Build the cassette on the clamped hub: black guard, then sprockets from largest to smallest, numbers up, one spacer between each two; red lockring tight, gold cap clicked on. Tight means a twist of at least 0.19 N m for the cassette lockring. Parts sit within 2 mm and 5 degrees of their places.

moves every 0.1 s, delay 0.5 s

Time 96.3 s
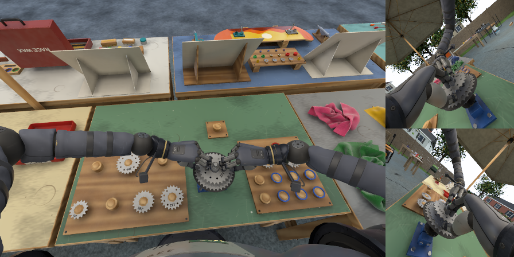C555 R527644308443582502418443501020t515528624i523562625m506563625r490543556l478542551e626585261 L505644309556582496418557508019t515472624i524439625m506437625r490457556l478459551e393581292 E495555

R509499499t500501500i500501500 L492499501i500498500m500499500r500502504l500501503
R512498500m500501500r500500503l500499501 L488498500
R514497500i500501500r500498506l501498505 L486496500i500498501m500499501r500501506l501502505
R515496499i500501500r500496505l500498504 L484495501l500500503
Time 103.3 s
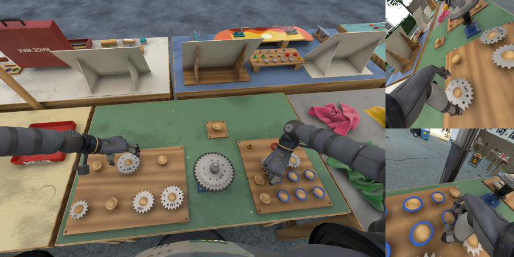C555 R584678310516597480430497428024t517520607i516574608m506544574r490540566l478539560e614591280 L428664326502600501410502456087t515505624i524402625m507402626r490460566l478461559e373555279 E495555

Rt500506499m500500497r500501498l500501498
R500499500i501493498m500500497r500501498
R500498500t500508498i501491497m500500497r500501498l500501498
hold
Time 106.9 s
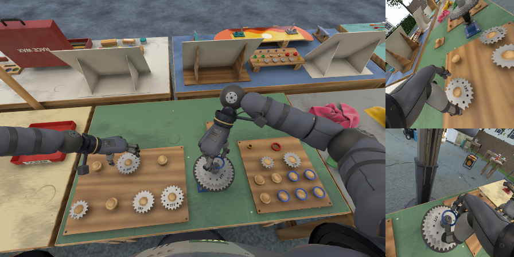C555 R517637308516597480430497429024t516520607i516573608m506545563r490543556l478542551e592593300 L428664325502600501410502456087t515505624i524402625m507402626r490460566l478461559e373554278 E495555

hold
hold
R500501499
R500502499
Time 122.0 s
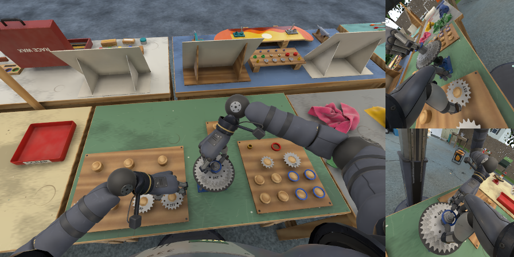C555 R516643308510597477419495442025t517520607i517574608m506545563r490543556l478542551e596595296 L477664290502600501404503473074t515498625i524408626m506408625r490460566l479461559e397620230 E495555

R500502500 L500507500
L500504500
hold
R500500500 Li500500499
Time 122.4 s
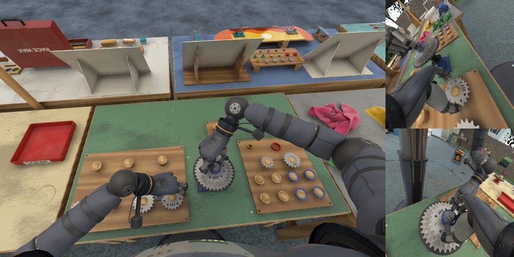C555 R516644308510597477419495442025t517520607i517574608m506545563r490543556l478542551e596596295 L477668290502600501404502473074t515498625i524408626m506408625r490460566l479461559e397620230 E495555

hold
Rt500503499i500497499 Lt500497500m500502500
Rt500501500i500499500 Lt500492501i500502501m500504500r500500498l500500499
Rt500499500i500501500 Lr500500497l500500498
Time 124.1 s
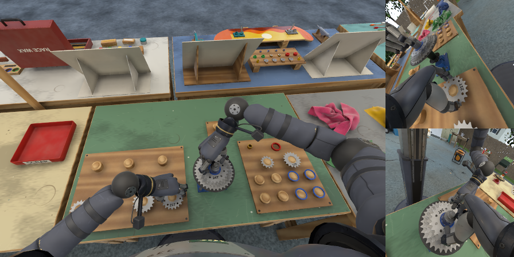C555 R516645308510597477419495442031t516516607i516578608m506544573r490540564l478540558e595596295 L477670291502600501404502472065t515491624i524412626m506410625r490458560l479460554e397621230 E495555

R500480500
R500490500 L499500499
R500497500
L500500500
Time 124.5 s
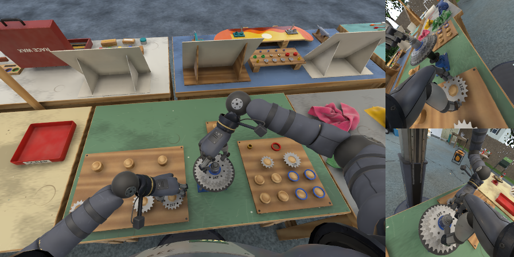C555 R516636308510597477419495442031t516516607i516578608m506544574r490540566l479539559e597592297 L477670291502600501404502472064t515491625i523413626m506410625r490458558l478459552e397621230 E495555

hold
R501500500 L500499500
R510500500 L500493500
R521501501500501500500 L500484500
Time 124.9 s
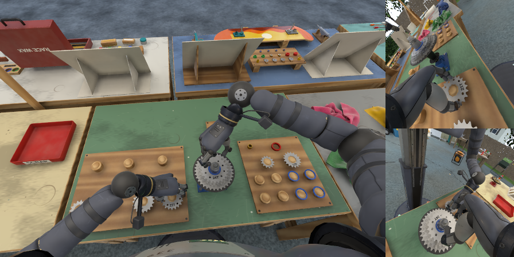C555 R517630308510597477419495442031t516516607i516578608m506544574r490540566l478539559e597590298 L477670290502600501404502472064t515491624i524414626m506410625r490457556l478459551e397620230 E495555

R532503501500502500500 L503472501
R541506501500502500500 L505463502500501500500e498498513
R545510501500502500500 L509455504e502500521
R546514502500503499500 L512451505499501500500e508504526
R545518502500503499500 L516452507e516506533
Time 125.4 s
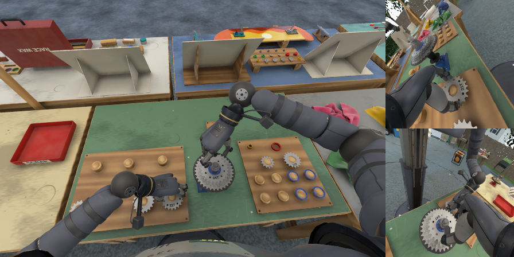C555 R520630308510597477418495442031t516516607i516578608m506544574r490540566l478539559e601589296 L477668290502600501404502472064t515491624i524414626m506410625r490457556l478459551e397620230 E495555

R545520502500502500500 L521455510
R544522502500502500500 L529462514499501500500
R544523502500503499500 L537472517
R544523502500503499500 L542484519500501501500
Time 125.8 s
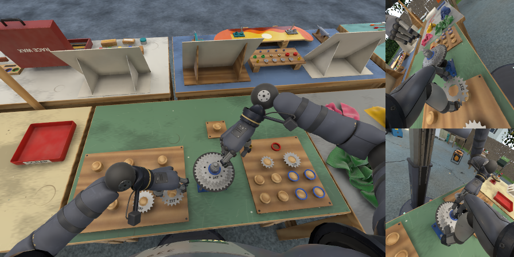C555 R538634309510597477416495445031t516516607i516578608m506544574r490540566l478539559e613585286 L480651292502600501404503473064t515491624i524414626m506410625r490457556l478459551e398621238 E495555

R543522502500503499500 L543493519
R543522502500503499500 L538498517500501500500
R543522501500502500500 L532499515
R542522501500502500500 L525500512
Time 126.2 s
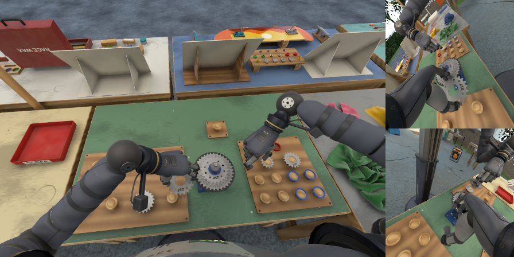C555 R560644310509597476414496449031t516516607i516578608m506544574r490540566l478539559e621582277 L493631298502600500403502474064t515491624i524414626m506410625r490457556l478459551e412624256 E495555

R541522501500502499500e502497497 L519502509
R538520501500502499500 L511508506
R534518502501502499500 L505513502
R525518501 L501513500
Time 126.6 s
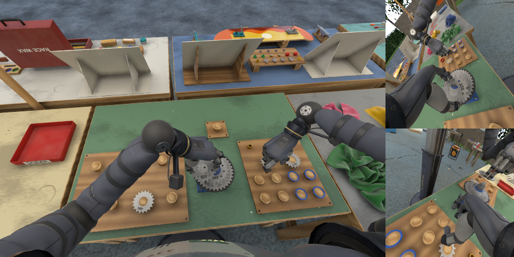C555 R577653311508597476412496453031t516516607i516578608m506544574r490540566l478539559e624580271 L509630305501600499403501476064t515491624i524414626m506410625r490457556l478459551e429623268 E495555

R517517500500501499500 L500511500
R508514500 L499507500
R503510500 L499502500
R501506500
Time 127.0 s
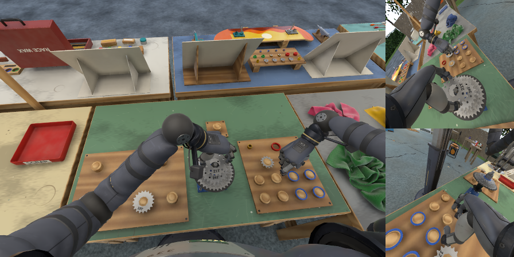C555 R595663311508597475410496456031t516516607i516578608m506544574r490540566l478539559e624581271 L516632309501600499403501476064t515491624i524414626m506410625r490457556l478459551e433624269 E495555

R500502500
hold
hold
R500505500 L500501500498501499500
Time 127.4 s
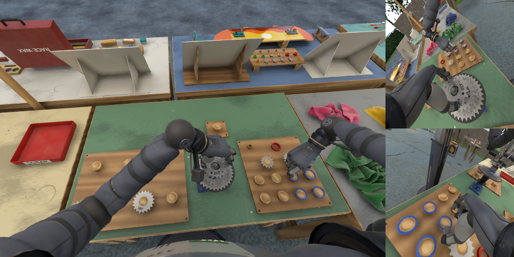C555 R602669312508597475410496457031t516516607i516578608m506544574r490540566l478539559e622584272 L516636309502600500403501476064t515491624i524414626m506410625r490457556l478459551e432624268 E495555

R500511500 L500502500497501499500
R499513501500499500500 L499503500
R499513501 L499504500
R499510501 L500504499
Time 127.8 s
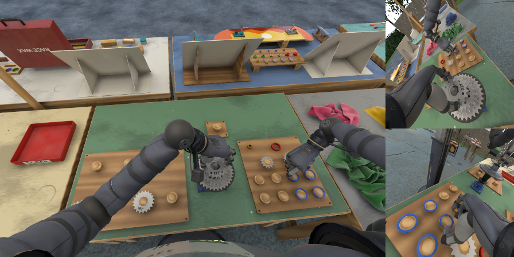C555 R602670312508597475410497457031t516516607i516578608m506544574r490540566l478539559e622584272 L516636309502600500403502476064t515491624i524414626m506410625r490457556l478459551e432624268 E495555

R499507500t501503499i501496500 L500504499
R500504500t501505499i501495500 L500504499
Rt501505500i501495500 L500503500
Rt500504500i500496500 L500503500
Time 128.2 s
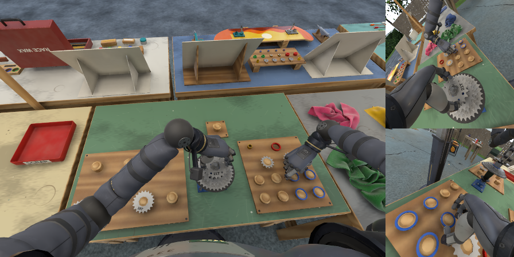C555 R602676312508597475410497457031t516516607i516578608m506544574r490540566l478539559e619588274 L516638309503600497403502476064t515491624i524414626m506410625r490457556l478459551e432624267 E495555

Rt499500500i500498500 L500504500
R500499500t499502499i500496498m500500499r500500498l501501499 L500505500
Rt500503499m500500497r500500497l501501498 L500505500
R500499500t501504499i501496499l500500498 L500505500
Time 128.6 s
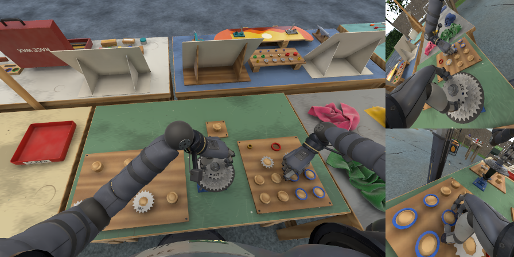C555 R602678312508597475410497457025t517519606i517574608m506544574r490540566l478539559e618589275 L516639308503600497403502476064t515491624i524414626m506410625r490457556l478459551e432625266 E495555

Rt501504499m500500497r500500497l500500498 L499505500
R500498500t500505499i501495499m500500497r500500497l500500498 L499504500t500489500i499502500m500508499l500499500
Rt500504499m500500497r500500497l501501498 L500502500t500490500
Rm500500497r500500497l501501498 Lt500494500i499500500m500505500r500501501l501500501
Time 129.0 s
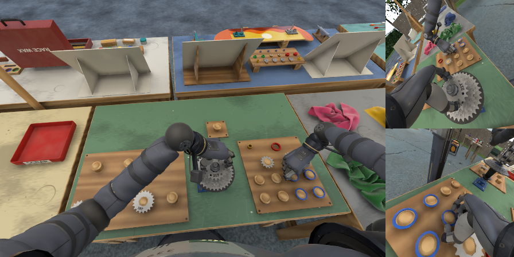C555 R602678312508597475410497456024t516520606i517573607m506544572r490540564l479540558e618589275 L516642308503600497403502476064t515491624i524414626m506410625r490457556l478459551e432625266 E495555

R500499500m500500497l500501498 Lt500501500i500497500m500501500r500502506l501503503
Rm500500497r500501498l500500498 Lt500506500i501494500m500499500l501502507
Lt500508500m500498500l500501506
Rm500501498r499501498l500501498 Lt500506500r500500502l500500504
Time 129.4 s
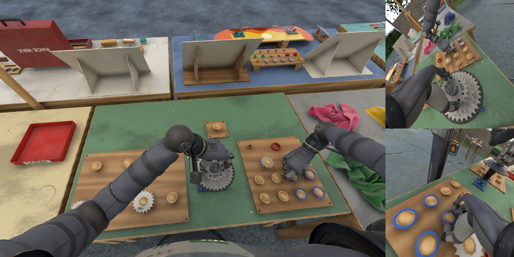C555 R602677312508597475410497456024t517520606i517573608m507544568r490540561l479540556e618589274 L516643309503600497403502476064t515491625i523414626m506410625r490457556l478458551e431625265 E495555

Lt500502500r500500502
Ll500500501
Rr500502499 Lr500500502
L500494500e498498505
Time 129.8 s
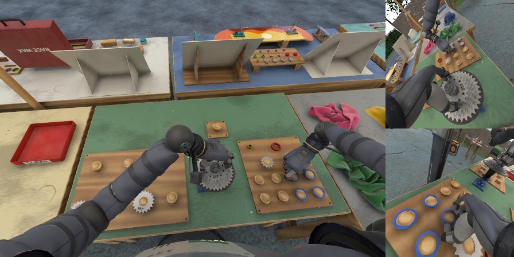C555 R602677312508597475410497456024t517520606i517573608m507544565r491541558l479540553e618588274 L516643309503600497403502476072t515496625i524409626m506409625r490459562l479461557e431625265 E495555

L500487499
L499480500r500501501
L500476500
L500478500
L500483500
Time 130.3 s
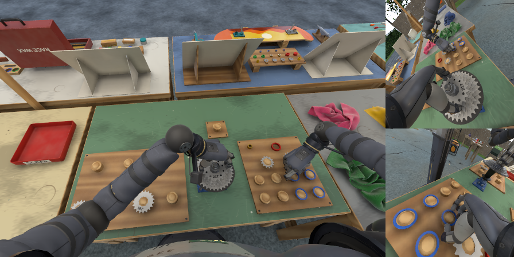C555 R602677312508597475410497457024t517520606i517573608m507545564r490543556l478542552e618588274 L516642309503600497403502476075t515498625i524409626m506408625r490459565l478461559e431625266 E495555

L500491500
L500497500
hold
hold
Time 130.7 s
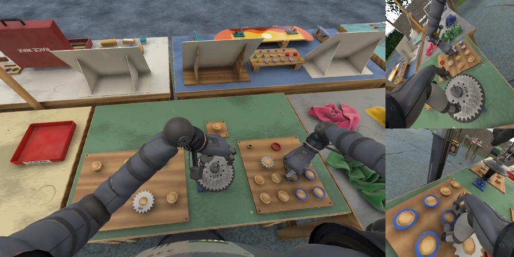C555 R602677312508597475410497457024t517520606i517573608m507545564r490543556l478542552e618588274 L516633309503600497403502476075t515498625i524409626m506408625r490460566l478461559e433623270 E495555

R500493500 L489500496500501500500t500496500i500503500m500504500
R499485500t499503499i500496499m500499501r500500501l500500501 L477500492500503500500
R494475500m500499502r500499502l500499501 L466500489501504500500t500501500i500499500m500501500
R486468499m500499502r500499502l501499502 L458502485501505500500t500496500i500501500m500502500r500500499
R473469498t500502499i501497499m500500502r500499502 L453506484500506500500t500499500i500502500m500501500r499500500
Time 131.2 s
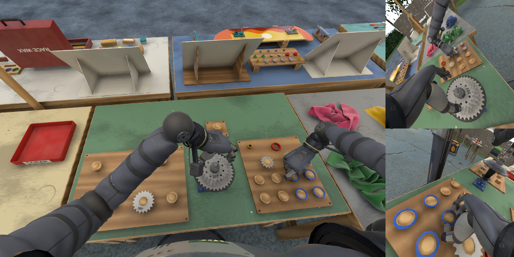C555 R602677312508597475410497457024t517520606i517573608m507545564r490543556l478542552e618588274 L516630309503600497403502476075t515498625i524409626m506408625r490460566l478461559e433623271 E495555

R461474498m500500502 L452510484500507500500t500498500i500501500m500502500
R455477498499500501500r500500501l500500501e502493502 L453515485500506500500i500501500m500500499r500500501
R454478498i500496499 L454520485500506500500t500497500m500502500r501500500
R455478498 L456525485500506500500t500493500i500503500m500504500r500500497l501500498
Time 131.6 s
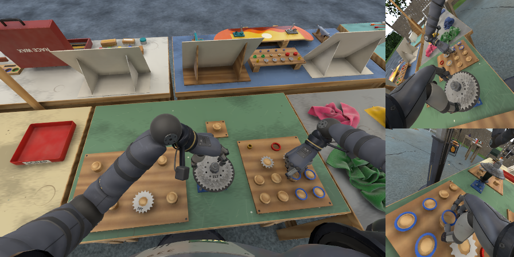C555 R600669312509597476410497456024t516520606i516573608m507544565r490542558l478541553e622583271 L505630305503600498402502481070t515496625i524410626m506411625r490460566l478461559e421623265 E495555

R455478498 L459528486501506500500t500501500i500501500m500499501r499500500l501500500
R455478498 L460529487501507500500m500498500r500500501
R455478498 L460529487501507500500i500499500
R455478498499500501500 L462528488500505500500
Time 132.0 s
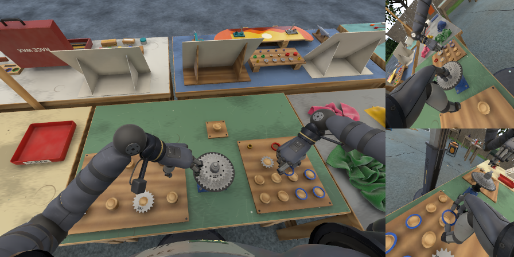C555 R580656311508596475410497456024t517520606i517573608m507544567r490542560l478541554e624580272 L481637297503600499400503492065t515493625i524412626m506413625r490460566l478460559e401620251 E495555

R455478498 L467525489500504500500
R455479498e485506519 L475523492500504501500
R455480498e483506521 L483521494
R456484499e480509521 L490517497500501500500
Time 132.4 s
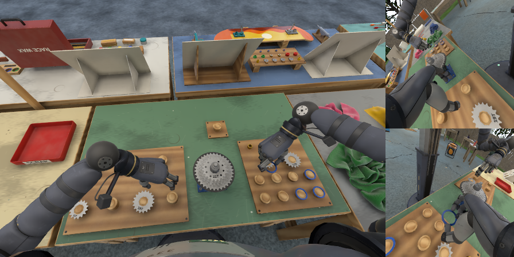C555 R562647311508596475410497456024t517520606i516573608m507544567r490542560l478541554e621582276 L465648291503600500400503501065t515493625i524413626m506413625r490460566l479461559e386612236 E495555

R458488499e479510520 L496512499
R463493498499501501500 L499506499
R469498498
R476503499
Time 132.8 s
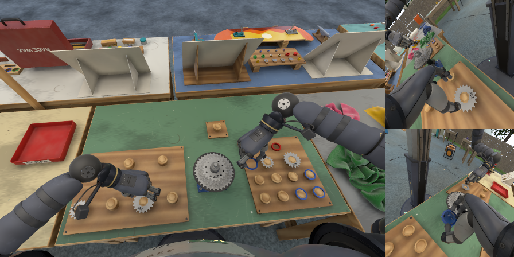C555 R540637309508596474410496456024t517520606i516573608m507544567r490542560l478541554e615585284 L452660287503600500400503507066t515494625i524413626m506413625r490460566l479461559e381607229 E495555

R482506499
R487510499
R491513500
R496513500
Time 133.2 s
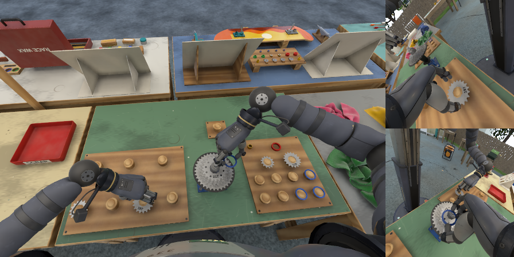C555 R524633309507596473410495457024t517520606i516573608m507544567r490542560l478541554e605589292 L451664286503600500400503508066t515494625i524413626m506413625r490460566l479461559e381607228 E495555

R499511499
R500507499
hold
hold
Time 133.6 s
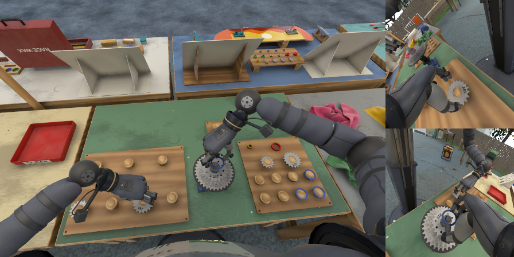C555 R516637308507596473410495457024t517520606i516573608m507544567r490542560l478541554e600593294 L451664286503600500400503508066t515494625i524413626m506413625r490460566l479461559e381607228 E495555

hold
R501500501
R502501501
R502503500
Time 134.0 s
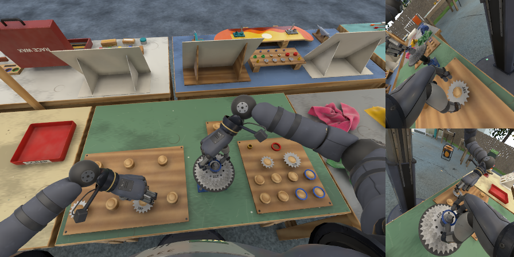C555 R516641308507596473410495457024t517520606i516573608m507544567r490542560l478541554e600594293 L450663286503600500400503508066t515494625i524413626m506413625r490460566l479461559e381607228 E495555

R501505500
R500505500
R499504500 L500501500
R499504499 L500505501
R500504499 L501510501
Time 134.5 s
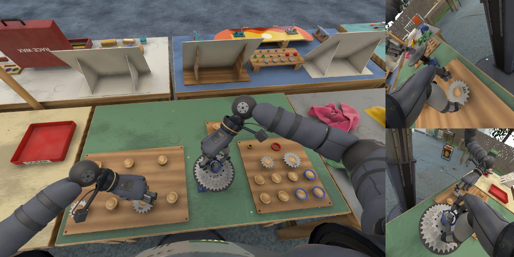C555 R517642308507596473410495457024t517520606i516573608m507544567r490542560l478541554e600594293 L451663286503600500400503508066t515494625i524413626m506413625r490460566l479461559e381607228 E495555

R501503500 L501513501
R501502500 L500514501
R500502500 L500511500
R500502500 L500508500
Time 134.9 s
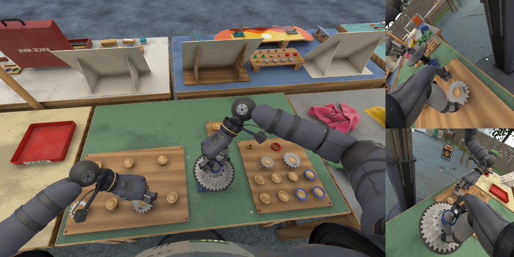C555 R517643308507596473410495457024t517520606i516573608m507544567r490542560l478541554e600595293 L451665286503600500400503508066t515494625i524413626m506413625r490460566l479461559e381607228 E495555

hold
hold
hold
Rt499501500i500498500 Lt500501500i500507500m500508500
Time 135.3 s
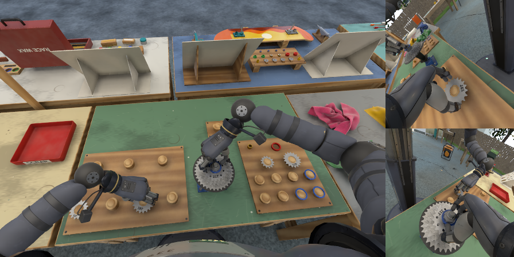C555 R517644308507596473410494457024t517520606i516573608m507544567r490542560l478541554e600595292 L451670287503600500400503507066t515494625i524413626m506413625r490460566l479461559e383609228 E495555

Rt500501500i500499500 Lt500497500i499500500m500502500
Rt500498500i500502500 Lt500492500i500501500m500502500r500500498l500500499
Rt500497500i500503500 Lr500500497l500500498
Rt499496501i499505500 L500502500500499500500t500492500i500502500m500503500l500500497
Rm500500503r500500502l500500502 Lm500504500r500499498
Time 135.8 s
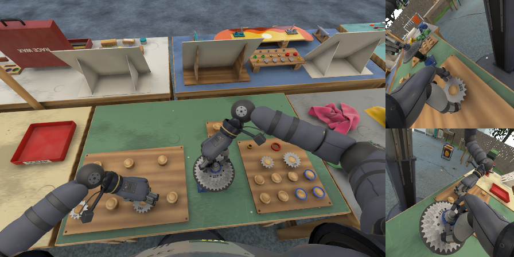C555 R517645308507596473410495457024t517520606i516573608m507544567r490542560l478541554e599595293 L451671287503600500400503508066t515495625i524414626m506414625r490460566l479461559e383609228 E495555

Rt500498500i500502499m500500505r500500503 L500502500500500500500r500499498
Rm500500505r500500503
Rm500500504l500500502 Lt500491500i500502500l500499499
Rr500500502 Lt500489500m500505500r499499498
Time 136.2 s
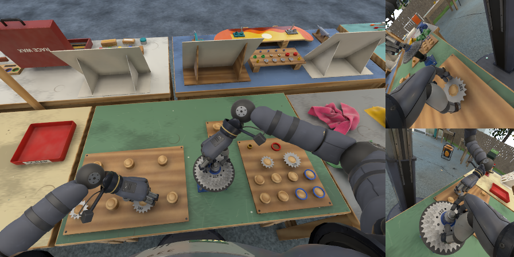C555 R517645308507596473410495457027t516518606i516576608m507544567r490542560l478541554e600595293 L451671287503600500400503507065t515494624i524414626m506414625r490460564l479460558e383609228 E495555

R500496500 L500501500
R500490500 Lt500487500i500503500m500506499r500499498l500500498
R500482500r500499501l501499501 Lt500487500i500503500m500507499r500500498
R500474500 Lt501490499i500503500l500499498
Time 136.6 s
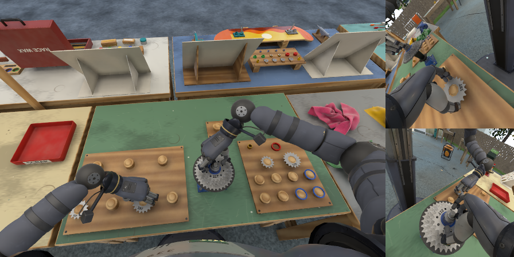C555 R517645308507596473410495457031t516516607i516579607m506544573r490542563l478540557e599595293 L451671287503600500400503507064t515494624i524416626m507414625r490459562l479460556e383609228 E495555

R499473500r500499501 Lt501489499i499503500m500508499r500499498
R499477500l500499501 L500501500t501487499i499504500l501499499
R500485501 Lr500499498l501500499
R500494501
